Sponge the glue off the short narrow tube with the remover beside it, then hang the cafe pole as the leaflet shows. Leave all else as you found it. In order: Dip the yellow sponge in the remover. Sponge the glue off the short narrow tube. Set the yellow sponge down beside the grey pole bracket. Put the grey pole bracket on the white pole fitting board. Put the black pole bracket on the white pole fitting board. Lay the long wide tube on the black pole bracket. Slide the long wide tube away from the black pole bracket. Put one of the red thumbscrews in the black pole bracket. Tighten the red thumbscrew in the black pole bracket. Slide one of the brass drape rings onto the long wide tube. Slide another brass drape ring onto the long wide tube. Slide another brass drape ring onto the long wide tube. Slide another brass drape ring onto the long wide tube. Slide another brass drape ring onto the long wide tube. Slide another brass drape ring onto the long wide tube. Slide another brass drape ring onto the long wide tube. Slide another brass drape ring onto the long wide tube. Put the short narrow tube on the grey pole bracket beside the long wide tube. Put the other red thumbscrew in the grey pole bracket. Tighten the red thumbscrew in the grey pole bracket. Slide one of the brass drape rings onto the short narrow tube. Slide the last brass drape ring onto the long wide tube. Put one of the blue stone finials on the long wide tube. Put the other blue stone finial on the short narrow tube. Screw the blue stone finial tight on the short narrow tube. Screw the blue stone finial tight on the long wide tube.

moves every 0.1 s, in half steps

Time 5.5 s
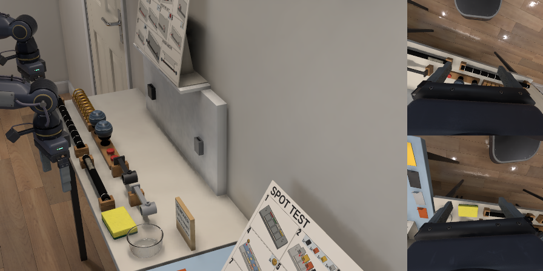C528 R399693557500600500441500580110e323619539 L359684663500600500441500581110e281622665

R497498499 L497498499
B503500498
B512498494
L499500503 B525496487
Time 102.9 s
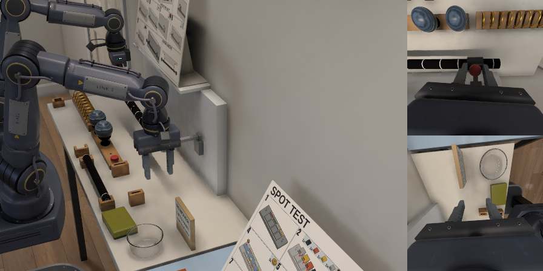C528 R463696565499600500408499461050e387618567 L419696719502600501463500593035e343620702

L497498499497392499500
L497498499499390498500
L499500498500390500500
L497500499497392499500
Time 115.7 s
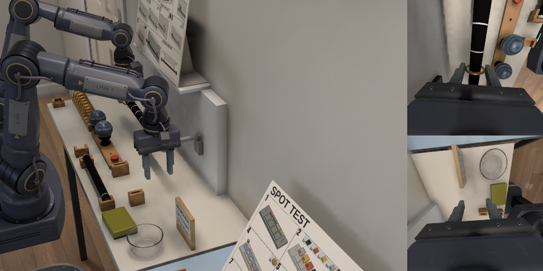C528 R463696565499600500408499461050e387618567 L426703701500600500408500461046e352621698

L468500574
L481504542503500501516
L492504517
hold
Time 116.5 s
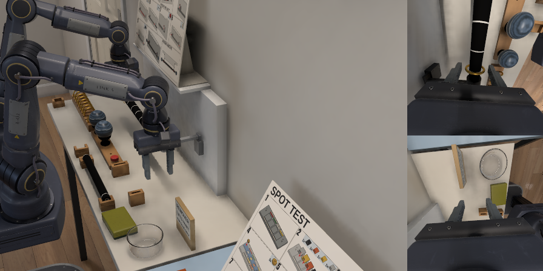C528 R463696565499600500408499461050e387618567 L423703709500600501408500461062e348621700

hold
L497482499
L494464499
L488446496
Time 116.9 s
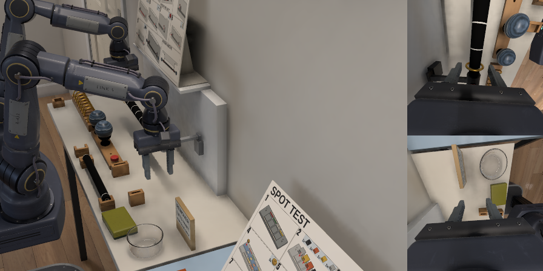C528 R463696565499600500408499461050e387618567 L422698709500600501408500461062e347620700

L476438489
L450454472
L422476462
L407500480
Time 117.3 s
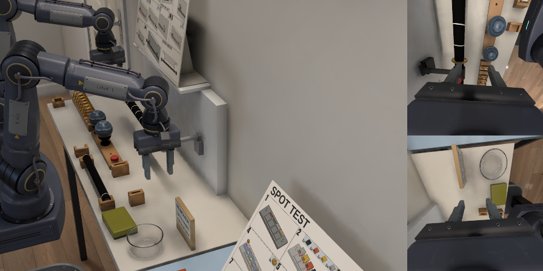C528 R463696565499600500408499461050e387618567 L410690703500600502408501461062e335618700

L408514510
L415532553498500501500
L427546583
L439560592498500501500
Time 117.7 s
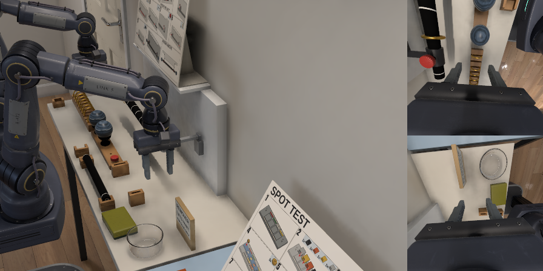C528 R463696565499600500408499461050e387618567 L395697713500600501408500461062e320619701

L450572586
L464582563
L476584541500500500500
L488566522
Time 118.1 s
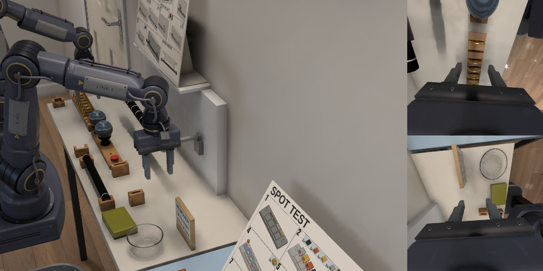C528 R463696565499600500408499461050e387618567 L387716728500600500408499461062e322619702

L492546510
L497522502
hold
hold
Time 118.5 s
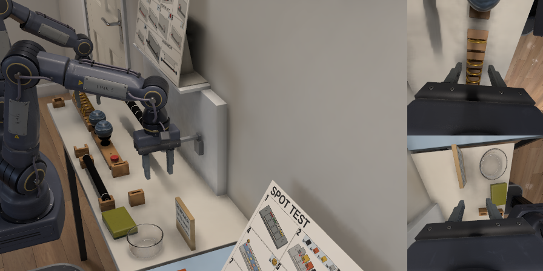C528 R463696565499600500408499461050e387618567 L386720729500600500408500461062e326619703

hold
hold
hold
L499498498
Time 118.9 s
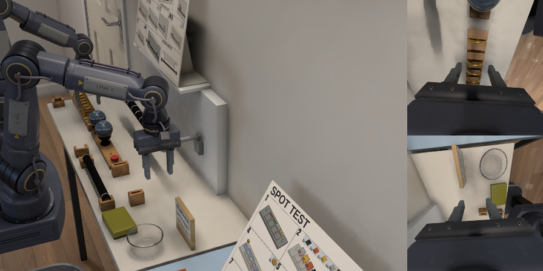C528 R463696565499600500408499461050e387618567 L386720729500600500408500461062e326619703

hold
hold
hold
L499508498
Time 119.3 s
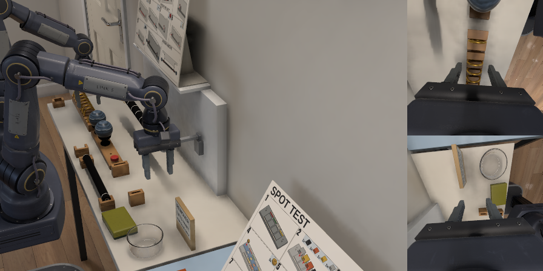C528 R463696565499600500408499461050e387618567 L386720728500600500408500461062e326619703

L499520498
L498534501
L498540501
L497534499
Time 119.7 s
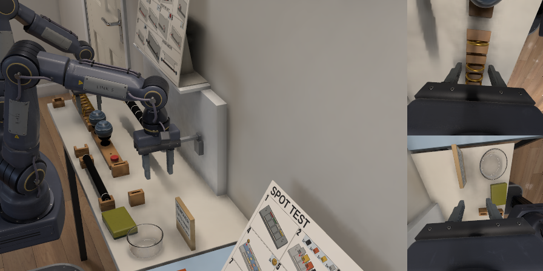C528 R463696565499600500408499461050e387618567 L386728729500600500408500461062e330619704

L497524499499500498478
L497512499
hold
hold
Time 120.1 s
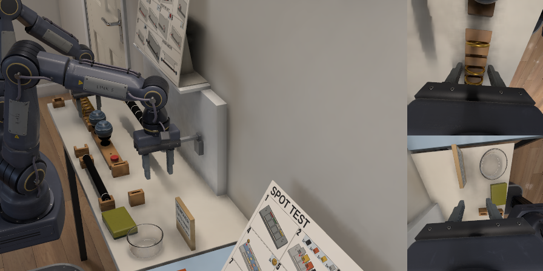C528 R463696565499600500408499461050e387618567 L386730729500600500408500461052e333620704

hold
hold
L497496499
L497484499500500500493
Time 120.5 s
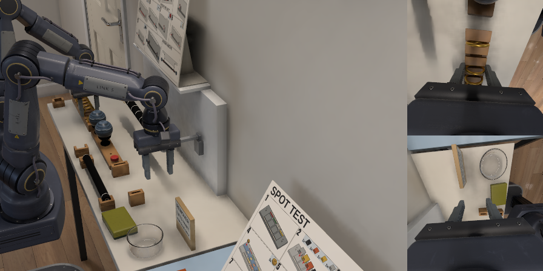C528 R463696565499600500408499461050e387618567 L386730728500600500408500461046e332620704

L500464500500500500504
L500430500
L499404498
L504390491
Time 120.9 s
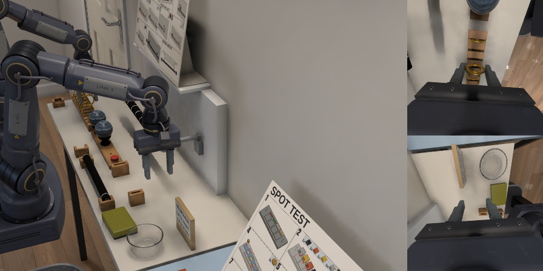C528 R463696565499600500408499461050e387618567 L386714728501600500408501461046e323619702

L514392477
L535422450
L555454421
L565482400
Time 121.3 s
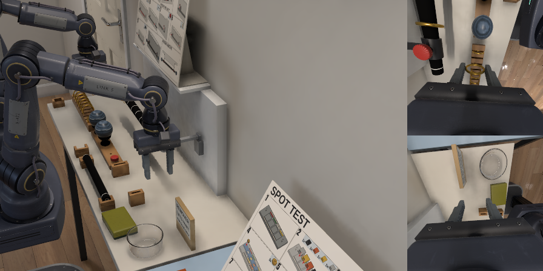C528 R463696565499600500408499461050e387618567 L395699716500600500408500461046e320619701

L566498390
L564502383
L560502380
L556504378
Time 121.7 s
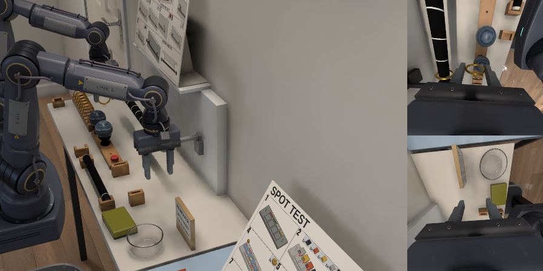C528 R463696565499600500408499461050e387618567 L409700691500600500408500461046e333618700

L551506378
L552506376500502500500
L551504378
L550504379
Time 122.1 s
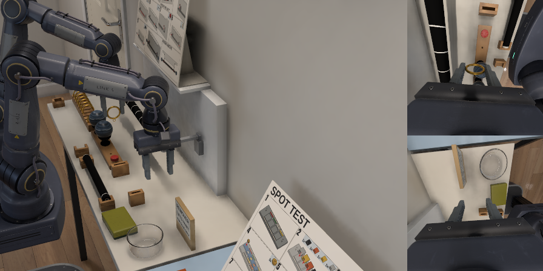C528 R463696565499600500408499461050e387618567 L421701665499600500408499462046e349618692

L550504379
L551506378
L550506379
L551504381
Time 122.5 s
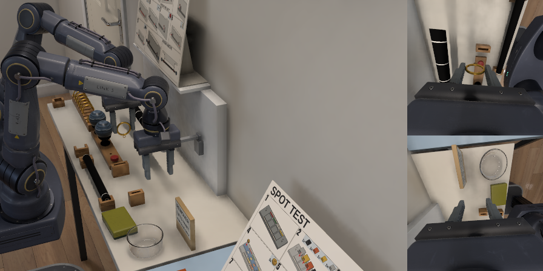C528 R463696565499600500408499461050e387618567 L432702638499600500408499462046e365622678

L551504386
L557504410
L566504443
L573500485
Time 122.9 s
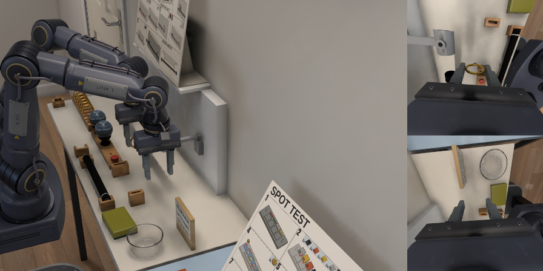C528 R463696565499600500408499461050e387618567 L443703622499600500408499462046e378631663

L576500516
L561498526
L539500521
L519498512
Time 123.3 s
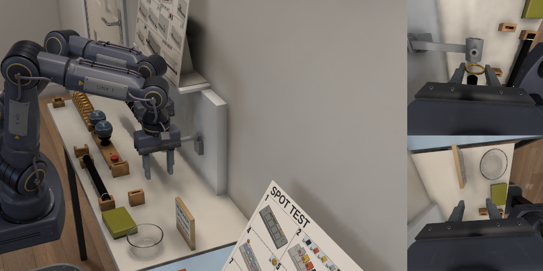C528 R463696565499600500408499461050e387618567 L457703625499600500408499462046e387639661

hold
hold
hold
hold
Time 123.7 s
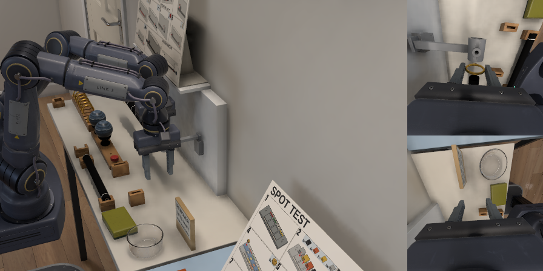C528 R463696565499600500408499461050e387618567 L457703626500600500408500462046e387639661

hold
L497498502
hold
L497498502
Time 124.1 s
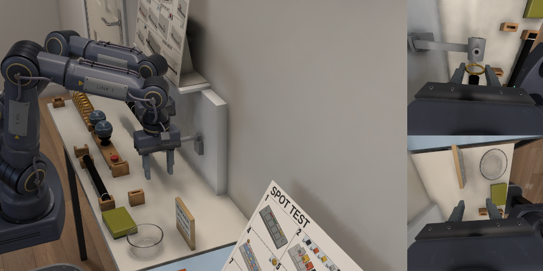C528 R463696565499600500408499461050e387618567 L457703626500600500408500462046e387639661

hold
hold
L492498514
L485498533
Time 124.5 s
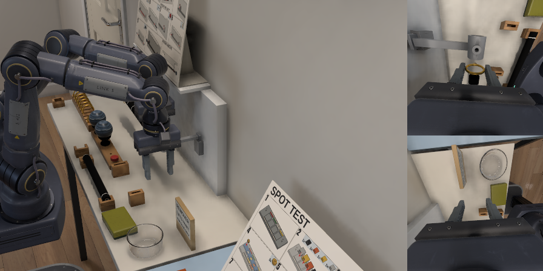C528 R463696565499600500408499461050e387618567 L457703628500600500408500462046e387639662

L473498562
L463496584
L456496600500498500500
L453496610
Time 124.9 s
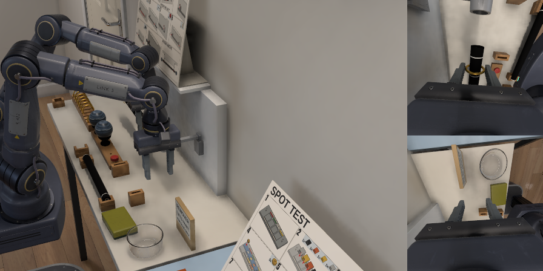C528 R463696565499600500408499461050e387618567 L449703646500600500408500461046e379630673

L453496610
L451496611
L452498608
L453498610
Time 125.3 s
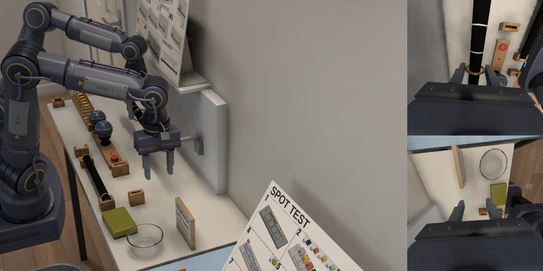C528 R463696565499600500408499461050e387618567 L439703670500600500408500461046e367624686

L452498615
L452496612
L456496603
L463498584
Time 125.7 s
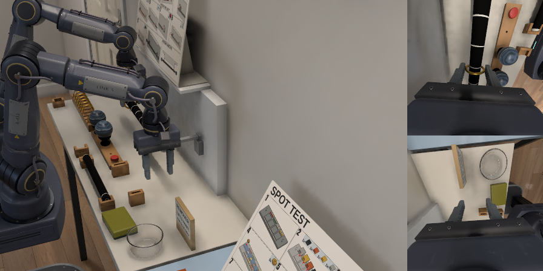C528 R463696565499600500408499461050e387618567 L430702692500600500408500461046e355621696

L475502558
L484504531502500499516
L494504513
L498500504
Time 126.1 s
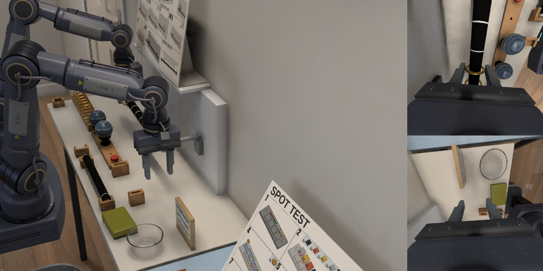C528 R463696565499600500408499461050e387618567 L427703699500600500408501461047e352621698

hold
L497498499
hold
hold
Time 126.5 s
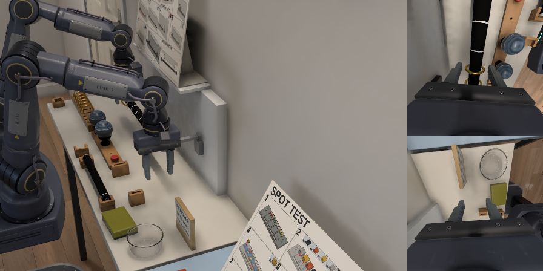C528 R463696565499600500408499461050e387618567 L427703699500600501408501461062e352621698

hold
L497482499
L494462499
L485444498
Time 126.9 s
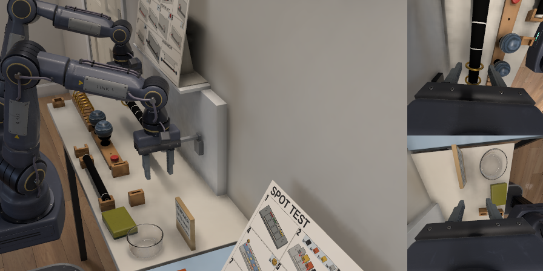C528 R463696565499600500408499461050e387618567 L427700699500600501408501461062e351620698

L467438500
L430456501
L395478506
L381502532
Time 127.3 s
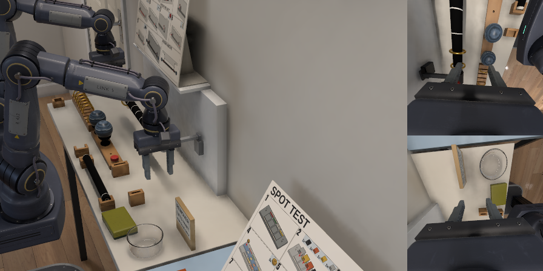C528 R463696565499600500408499461050e387618567 L410690700501600501408501461062e335618699

L391518563498500501500
L407534593
L426542608
L436554608
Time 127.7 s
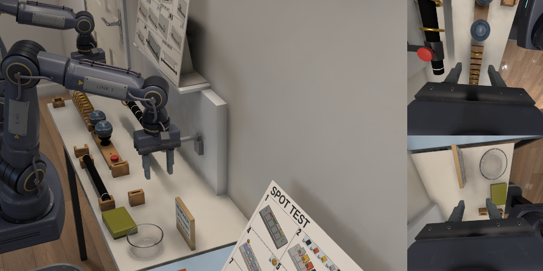C528 R463696565499600500408499461050e387618567 L392698720501600500408500461062e319619701

L443566601
L458580576
L472588550
L486574527
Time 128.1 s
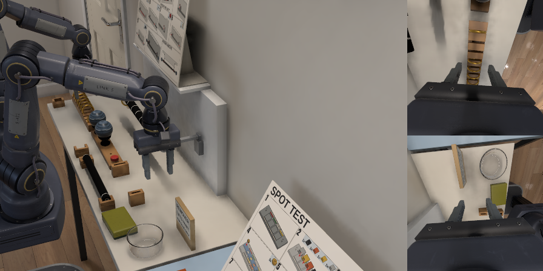C528 R463696565499600500408499461050e387618567 L384716734500600500408500461062e322619702

L493550511
L497524502
L498506501
hold
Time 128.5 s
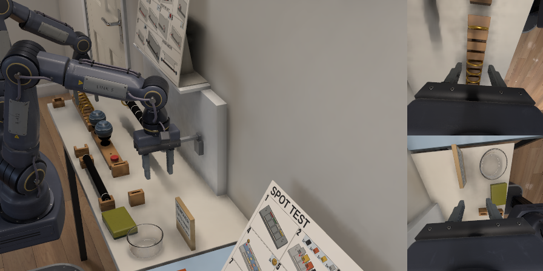C528 R463696565499600500408499461050e387618567 L383720735500600500408500461062e326619703

hold
hold
hold
L499500498
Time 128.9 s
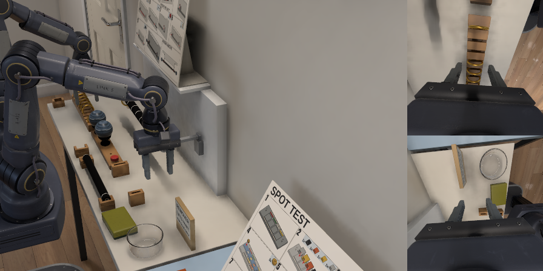C528 R463696565499600500408499461050e387618567 L384720735500600500408500461062e326619703

L501500497
hold
hold
hold
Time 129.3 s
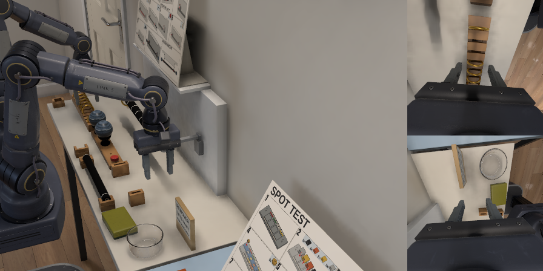C528 R463696565499600500408499461050e387618567 L384720735500600500408500461062e326619703

L497508499
L497518499
L497532499
L496540500
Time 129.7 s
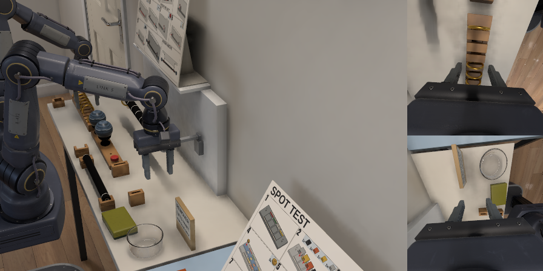C528 R463696565499600500408499461050e387618567 L384724735500600500408500461062e328619704

L497536502
L497524499500500500478
L497512499
hold
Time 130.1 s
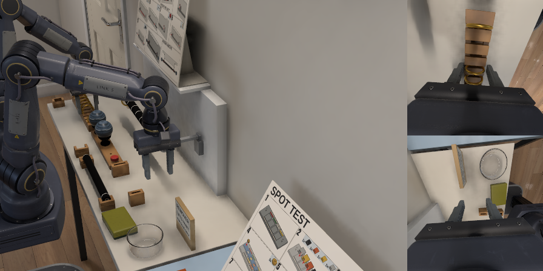C528 R463696565499600500408499461050e387618567 L383730735500600500408500461048e332620705

hold
hold
hold
L499496498500500500493
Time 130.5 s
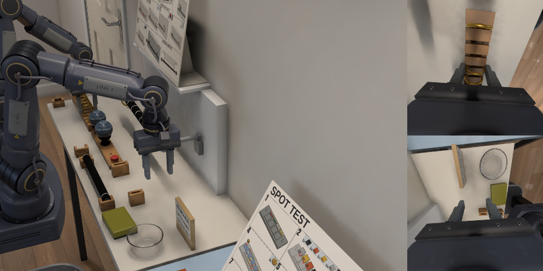C528 R463696565499600500408499461050e387618567 L383730735500600500408500461046e332620705

L499482498500500500504
L500462500
L500426500
L499398498
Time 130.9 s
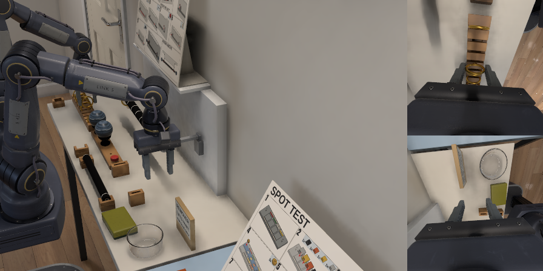C528 R463696565499600500408499461050e387618567 L384719735500600500408500461046e326619703

L506388487
L517396471
L537424439
L555462411
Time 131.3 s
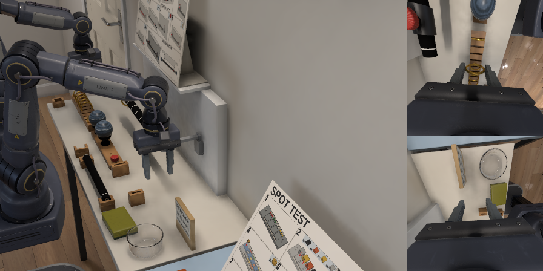C528 R463696565499600500408499461050e387618567 L388701729500600500408500461046e318619701

L567484392
L567496385
L568502378
L564504375
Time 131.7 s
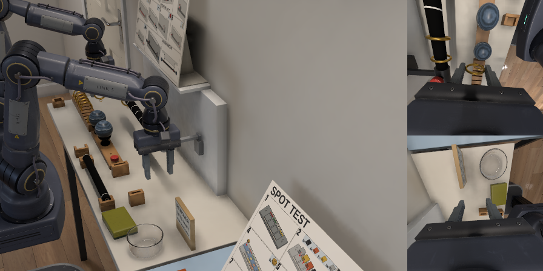C528 R463696565499600500408499461050e387618567 L404699701499600501408500461046e328618701

L556504378
L554504372
L554504372
L552506376
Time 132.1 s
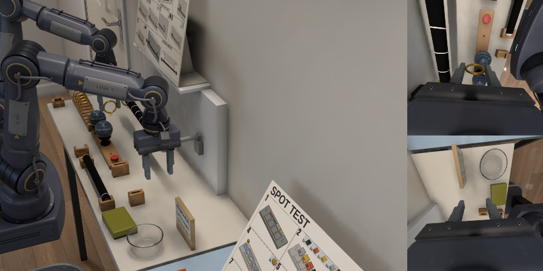C528 R463696565499600500408499461050e387618567 L416700674499600500408500461046e343618696

L553506373
L553506373
L552504376
L552504376
